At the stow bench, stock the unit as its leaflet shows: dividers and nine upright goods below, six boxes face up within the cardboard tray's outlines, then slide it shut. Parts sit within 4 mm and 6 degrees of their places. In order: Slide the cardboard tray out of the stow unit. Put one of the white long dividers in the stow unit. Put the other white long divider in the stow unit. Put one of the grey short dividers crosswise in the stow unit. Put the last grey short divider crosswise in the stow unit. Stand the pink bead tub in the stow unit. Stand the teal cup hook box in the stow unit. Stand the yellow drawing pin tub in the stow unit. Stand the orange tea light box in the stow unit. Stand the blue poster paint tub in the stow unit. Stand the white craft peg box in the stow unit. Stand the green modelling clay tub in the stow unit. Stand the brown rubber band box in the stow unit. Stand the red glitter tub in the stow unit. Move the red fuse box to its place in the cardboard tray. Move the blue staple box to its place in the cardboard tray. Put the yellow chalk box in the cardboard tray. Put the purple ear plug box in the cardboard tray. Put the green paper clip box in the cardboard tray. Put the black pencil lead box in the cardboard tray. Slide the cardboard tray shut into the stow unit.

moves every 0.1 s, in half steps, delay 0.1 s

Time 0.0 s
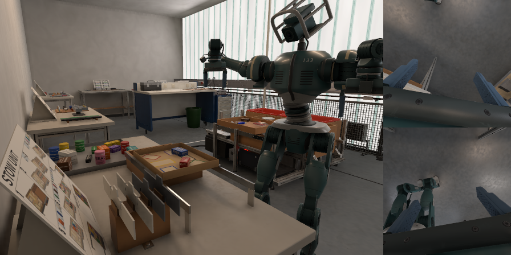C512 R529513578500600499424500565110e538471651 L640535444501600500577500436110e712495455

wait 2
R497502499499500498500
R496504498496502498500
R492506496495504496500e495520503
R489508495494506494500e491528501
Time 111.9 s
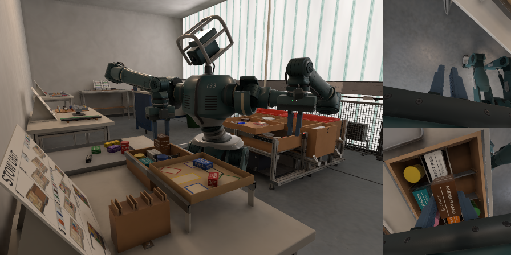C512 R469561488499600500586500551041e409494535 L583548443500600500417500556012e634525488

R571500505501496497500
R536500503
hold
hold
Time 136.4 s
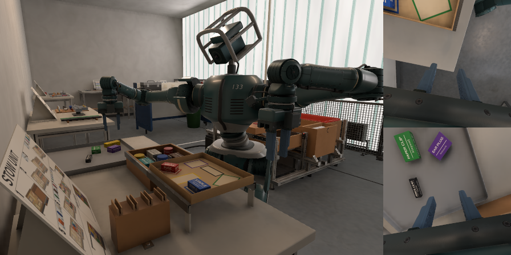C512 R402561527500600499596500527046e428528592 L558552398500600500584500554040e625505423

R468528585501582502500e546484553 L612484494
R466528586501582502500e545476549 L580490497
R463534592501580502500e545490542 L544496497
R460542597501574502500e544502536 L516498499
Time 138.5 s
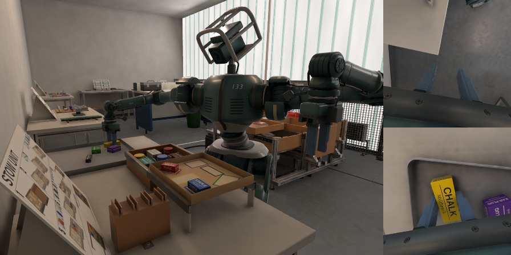C512 R385593572500600500578500437034e448530611 L579549397500600501584499554040e642510434

hold
R502502499500500500493
R502502499500500500504
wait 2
R500472500
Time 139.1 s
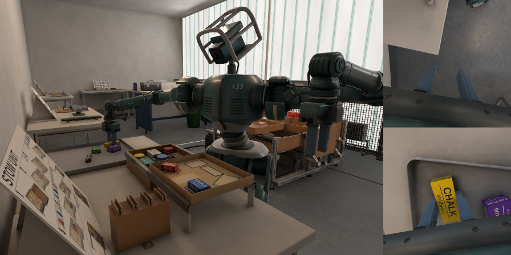C512 R385593572500600500578500437033e448530611 L579549397500600501584500554040e642510434

R502440496
R519420470500502500500e501494502
R538420443500504500500e496498498
R557436413500504500500e487496492
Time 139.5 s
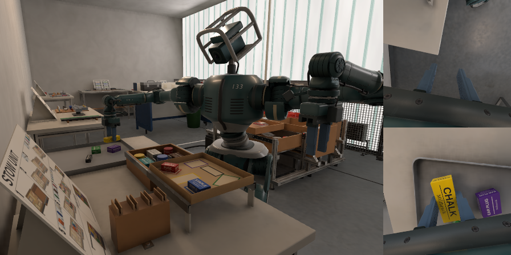C512 R387583570500600500578500437033e449529612 L579549397500600500584499554040e642510434

R570456397500506500500e477496484
R576468388500506500500e468498478
R579470388499508498500e457494469
R578468387499508498500e446492457
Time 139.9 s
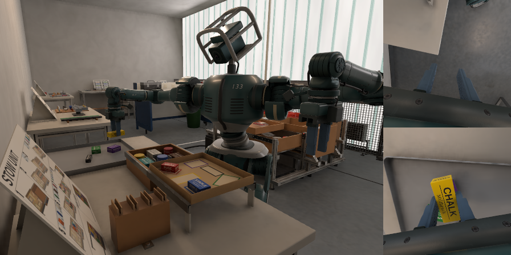C512 R400573550499600500575501434033e445528609 L579549397500600500584499554040e642510434

R578468387499508498500e438488448
R578470387499506498500
R581476387499506498500
R578476384499506498500
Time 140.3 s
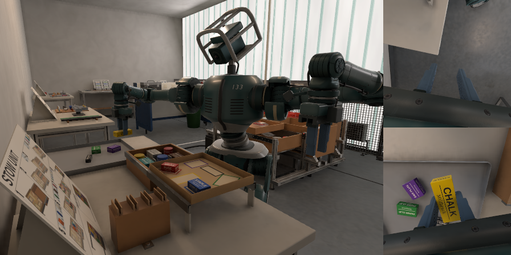C512 R416566527499600500572501430033e433525599 L579549397500600501584499554040e642511434

R578484384499508498500
R578492384499508498500e441468373
R581498385499506498500e451462367
R580500383497506499500e462466359
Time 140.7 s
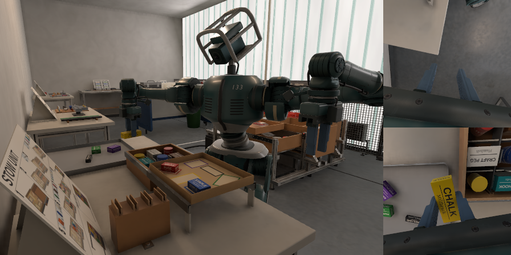C512 R432562503500600501568501427033e418520576 L579549397500600500584499554040e642510434

R580502383497508499500e477474352
R580502383499508498500e494476345
R578502384499508498500e509478349
R580502383499506498500e522484355
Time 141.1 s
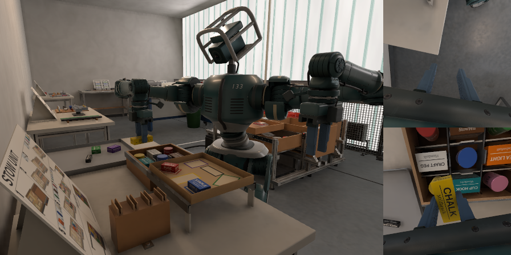C512 R449562480500600501564501423033e413513545 L579549397500600500584499554040e642510434

R580504383497506499500e537486359
R580504383497506499500
R580502383498508501500
R578502384499508498500
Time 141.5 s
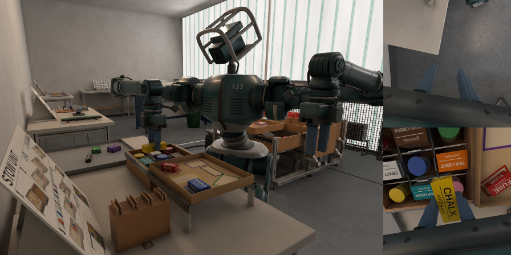C512 R465563456500600501561501421033e420510515 L579549397500600500584499554040e642510434

R580502383497508499500
R578502384497506499500
R575502389498506501500
R559502409497506499500
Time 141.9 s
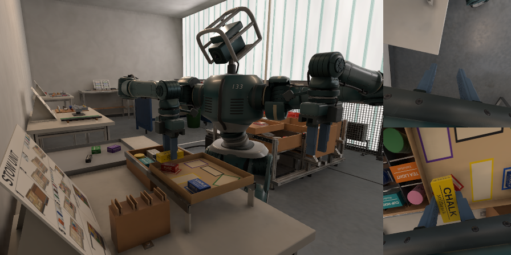C512 R482563432500600501556501417033e437510492 L579549397500600500584499554040e642510434

R543502435497504499500
R520502465
R504500485
R498500497
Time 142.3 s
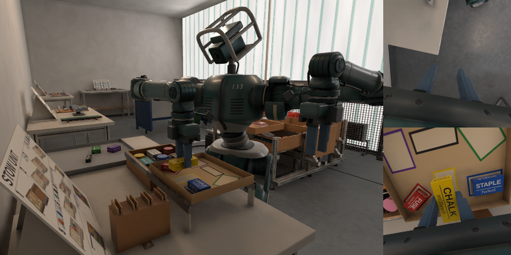C512 R492563418500600500554500416033e450511481 L579549397500600500584499554040e642510434

hold
R500504500
R499520498
R497538499500502500500
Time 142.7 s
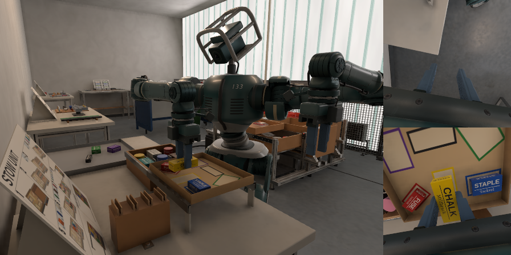C512 R491564418500600500554500416033e450511481 L579549397500600501584499554040e642510434

R498544501
R498536501
R500522500
R500510500500500500510
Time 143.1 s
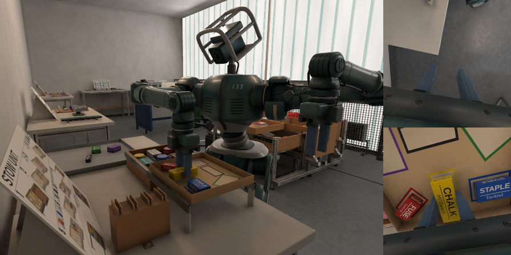C512 R491571418500600500553500415033e450515481 L579549397500600501584499554040e642510434

R500502500500500500505
hold
hold
hold
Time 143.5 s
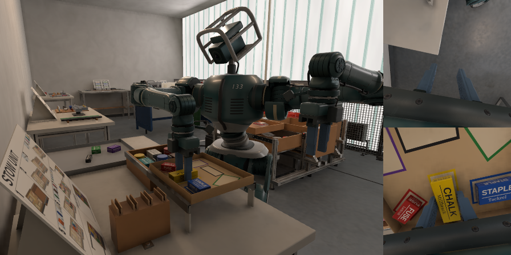C512 R491573418500600500553500415038e450516481 L579549397500600501584499554040e642510434

hold
R500470500
R494442506500498500503
R470434537500496500500
R444452574500492500500
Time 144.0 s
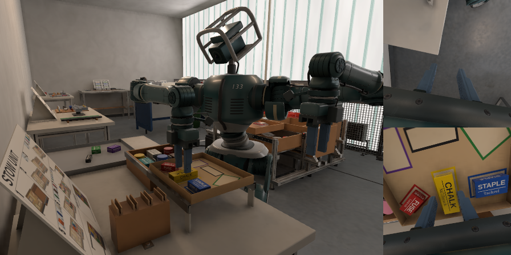C512 R490565419500600500554500416041e449513481 L579549397500600501584500554040e642510434

R425478599500490500500
R420498610500488500500
R419508615502486499500
R417510617503486501505e422504616
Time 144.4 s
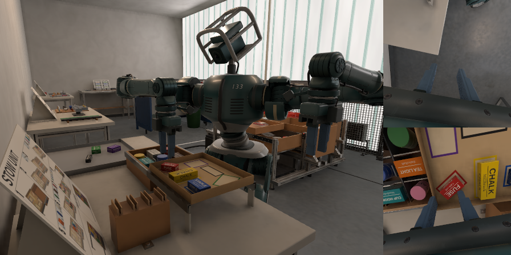C512 R475561440500600499560499420041e432510497 L579549397500600501584500554040e642510434

R414510616503486501500e433504623
R416510615503486501505
R416510615502486499500
R416512615502486499500
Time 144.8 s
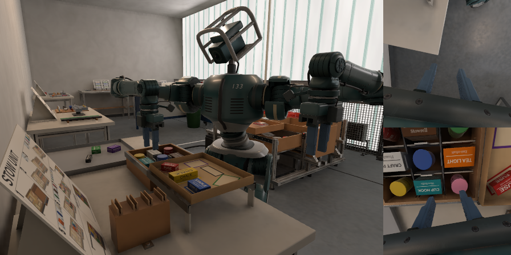C512 R458563463500600499568500426048e417511522 L579549397500600501584500554040e642510434

R416510615501488502500
R417510617501488502504
R417510617503486501500
R414512616503486501500
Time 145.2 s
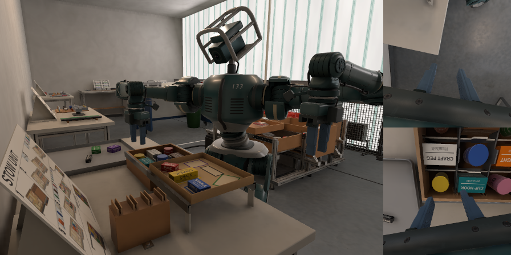C512 R440565487500600499574499433052e413516553 L579549397500600501584499554040e642510434

R415510613503486501500
R416508615501488502503
R416508615501488502500e563524614
R416510615501488502500e566526598
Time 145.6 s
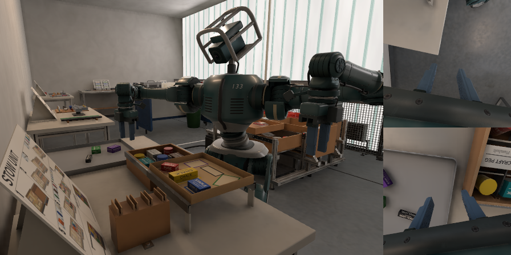C512 R423567511500600499580500440055e421521582 L579549397500600501584499554040e642510434

R416516612502488499500e564522584
R418524611502488499500e560516568
R422542606e554512555
R430556596501496502503e543506539
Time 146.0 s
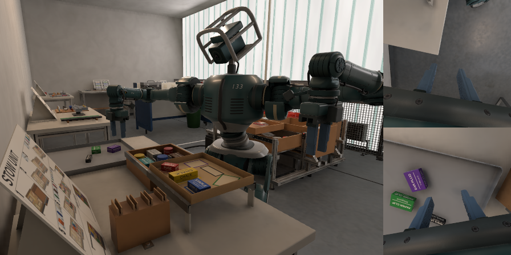C512 R406571534501600499585499447055e435525601 L579549397500600501584500554040e642510434

R445554576e530502526
R461542553e516502513
R479522526e509504506 Le501496502
hold
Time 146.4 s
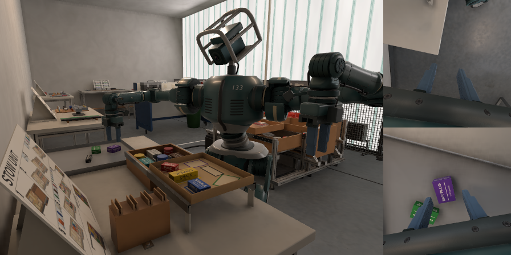C512 R396581548501600500585499448058e442526607 L579549397500600501584499554040e642511434

hold
hold
R499500498
hold
hold
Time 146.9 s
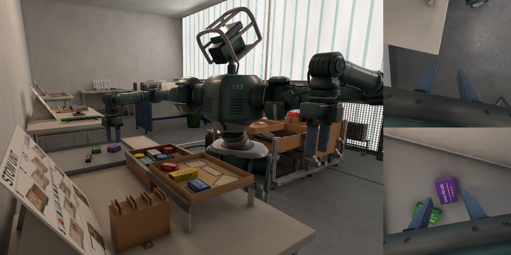C512 R395582548500600500585500448058e442526607 L579549397500600500584500554040e642510434

hold
R500526500
R498552501
R499556503
R501542502500500500478
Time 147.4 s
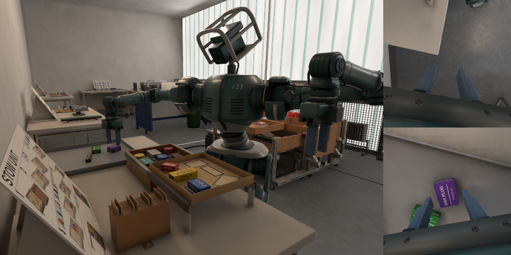C512 R395587548500600500585500448058e442526607 L579549397500600501584499554040e642510434

R500524500
R500510500
hold
hold
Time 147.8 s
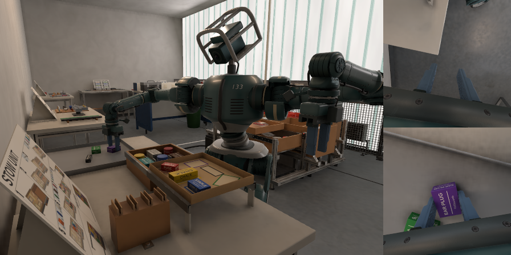C512 R395593549500600500585500448041e441526607 L579549397500600501584499554040e642510434

R500470500e504508502
R502438496500500500494e504506502
R523414477500502500500e500500500
R547410456500506500500e493502493
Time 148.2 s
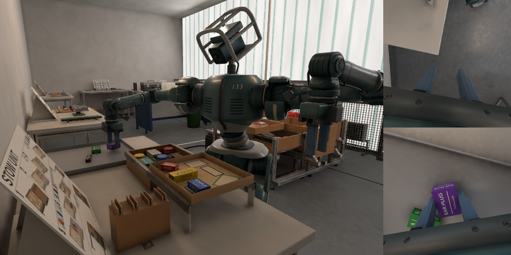C512 R395586548500600500585500448040e442526607 L579549397500600501584499554040e642510434

R572424432500510500500
R588442416500512500500
R598454409502512499500
R600456408501512497500e444492446
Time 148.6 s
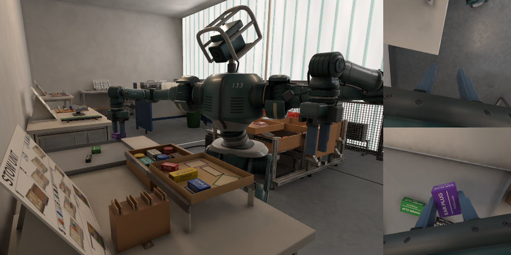C512 R409571536499600500582501443040e438526604 L579549397500600501584499554040e642509434

R601460407499512498500e436490427
R602466404499512498500
R605478402499512498500
R607490401499514498500
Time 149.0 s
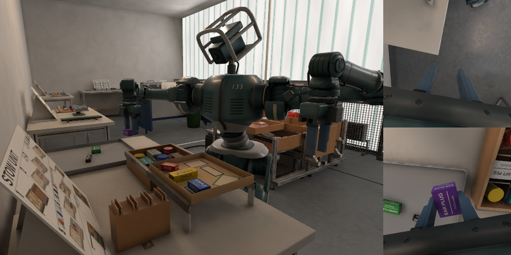C512 R429562517499600500577501436040e426523590 L579549397500600500584500554040e642510434

R605498402499514498500
R605500402499512498500e458464342
R608504403499512498500e474464334
R607504401499514498500e492466331
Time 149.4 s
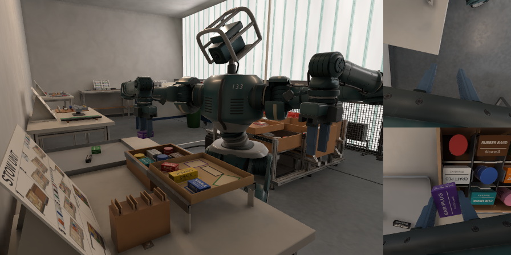C512 R450561497499600500571501429040e414516561 L579549397500600500584499554040e642510434

R607504401498514497500
R607504401499514498500
R607504401499512498500
R609504400499512498500
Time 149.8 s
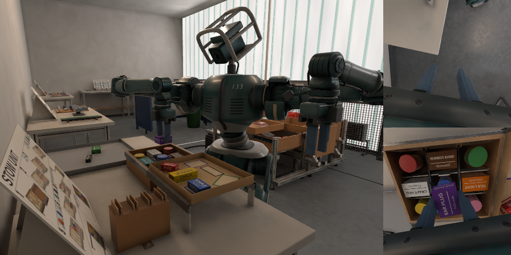C512 R472561477499600500564501423040e416510526 L579549397500600500584499554040e642510434

R607502401499514498500e576484366
R601504407499514498500e583488383
R582504425499510498500e569490417
R560504445499506498500e553500442
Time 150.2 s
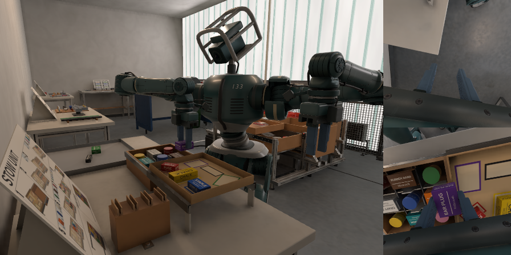C512 R493561457499600501556501417040e431507498 L579549397500600500584499554040e642509434

R532500469e529500471
hold
hold
R500500500500502500500
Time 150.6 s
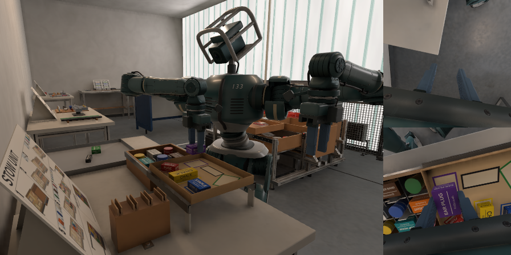C512 R501562450500600500554500416040e438507491 L579549397500600500584499554040e642509434

hold
hold
R500526500
R500548500
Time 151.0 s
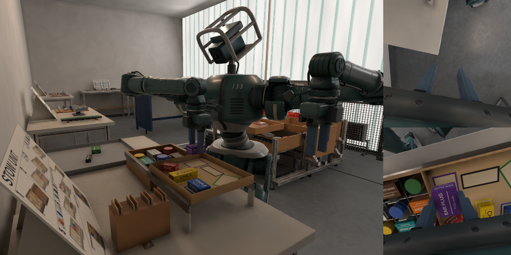C512 R501562450500600500553500415040e438507491 L579549397500600501584499554040e642509434

R498554501500502500500
R500540500
R500524500
R501512502500500500510
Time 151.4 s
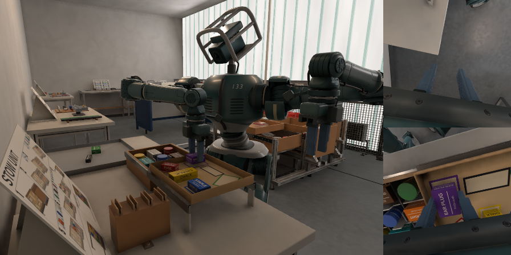C512 R501571450500600500552500415040e438512490 L579549397500600501584499554040e642509434

R500504500500500500506
hold
hold
hold
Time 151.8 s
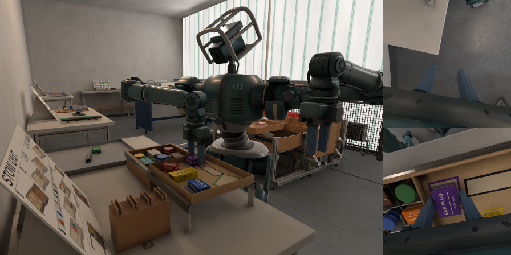C512 R501573450500600500552500415046e438512490 L579549397500600501584499554040e642509434

hold
R500470500
R493442504500498500500
R462434526500486500500
R426450555500474500503
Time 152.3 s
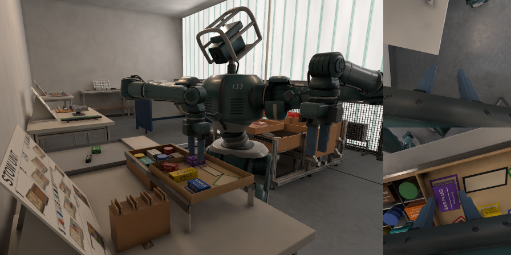C512 R501567450500600500553500415046e438509491 L579549397500600501584499554040e642509434

R400476573500466500500
R392498580500462500500
R387510583500460500500
R386510585500460500500
